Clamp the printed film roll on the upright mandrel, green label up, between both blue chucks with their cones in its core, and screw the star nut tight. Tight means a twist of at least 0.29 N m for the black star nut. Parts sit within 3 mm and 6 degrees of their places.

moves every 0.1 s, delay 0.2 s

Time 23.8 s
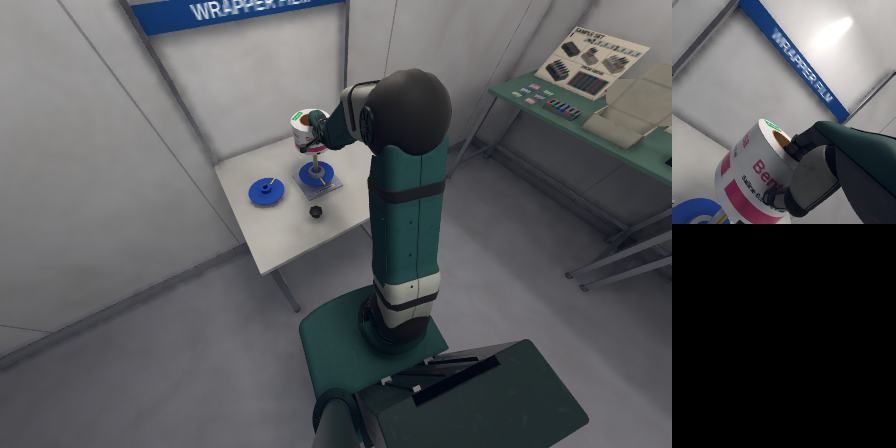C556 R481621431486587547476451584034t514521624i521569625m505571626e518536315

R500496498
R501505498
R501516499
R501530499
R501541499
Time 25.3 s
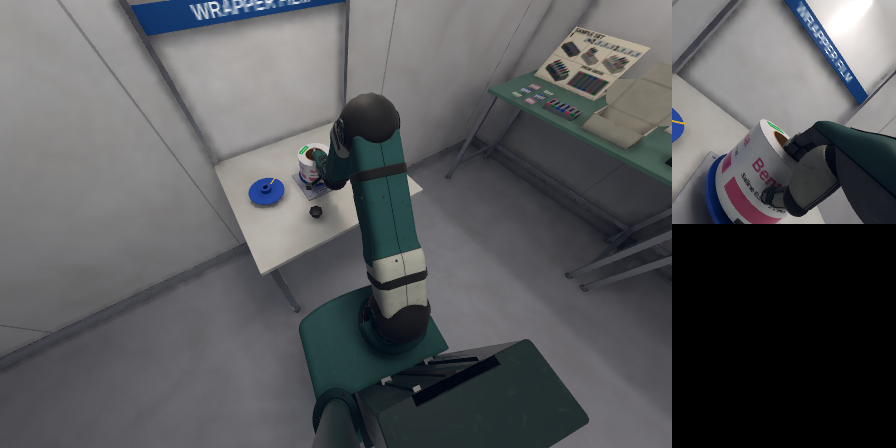C556 R481661431486587548476451583034t516520624i521569625m505570626e512554338

hold
hold
R500501499500500500500t503533489i500484495m499489495
Rt501512498i500494499m500496499
Rt500499500i500501500m500501500
Rt500496500i500502500m501503500
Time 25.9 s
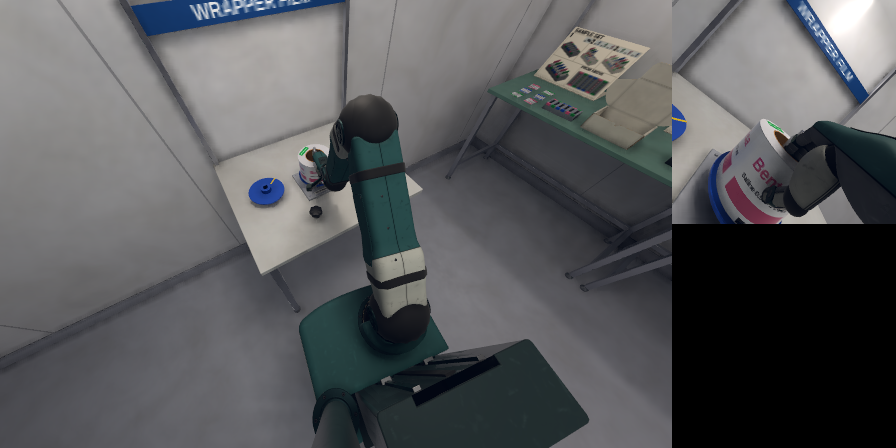C556 R481661431486587547476451584034t516521624i521570625m505570626e511554339

R501501499t500495500i500504500m500504500
Rt500493500i500507500m500506499
Rt499497500i500507500m499506499
R500498499t499496500i500510500m499507500
R500491500t499493500i500509500m499509500
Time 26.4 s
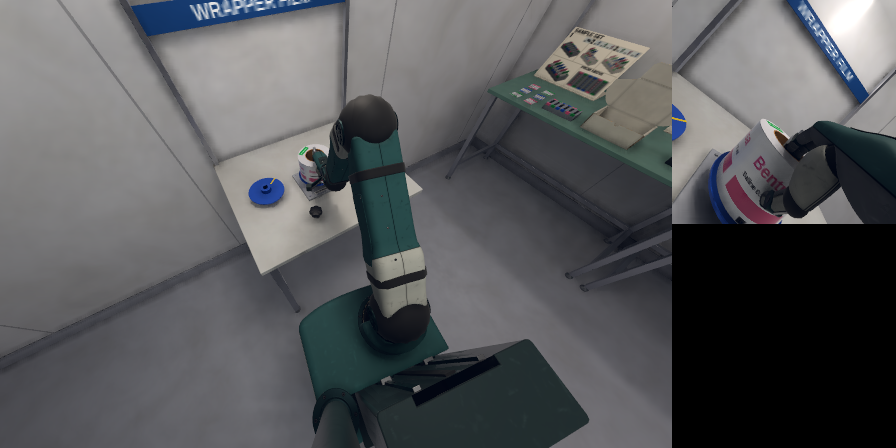C556 R481661431486587547476451584046t516515624i521576625m505576626e511555339

R500480499i500505500
R502466494m500504500
R499460489500499498500
R480475487500491490500
R458497490500484482500
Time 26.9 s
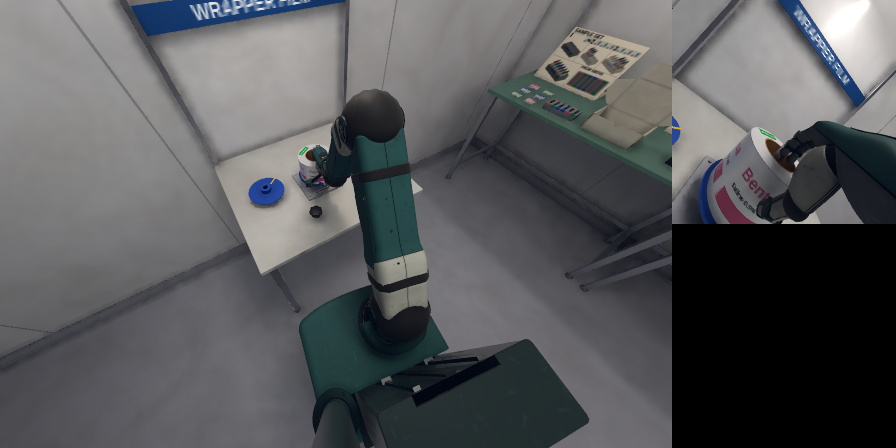C556 R481651430486587548475450583064t515507624i521587625m504586625e514546330

R445514494501479478500
R440522496502478477500
R440524496503477478500
R440526496504477478500
R440529495505477479500
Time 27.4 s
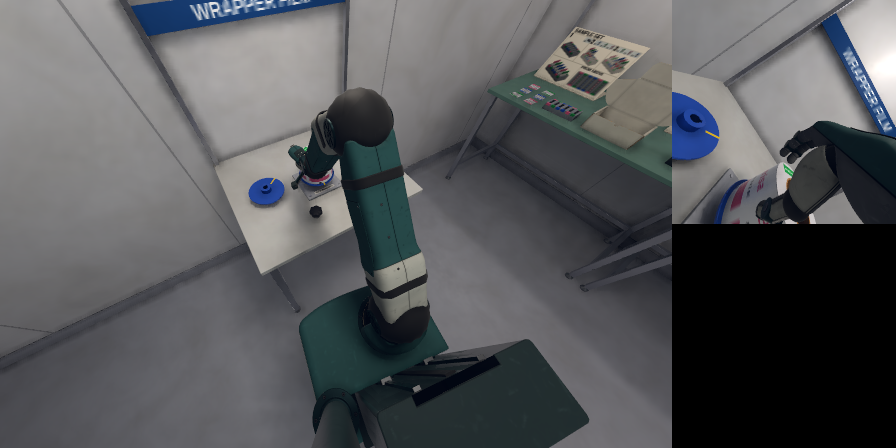C556 R461652426500588547439463570065t515507624i521587625m504587626e505549330

R442531495505477480500
R447532495505479482500
R454530495505482485500
R465524496504486489500
R476517497503491493500
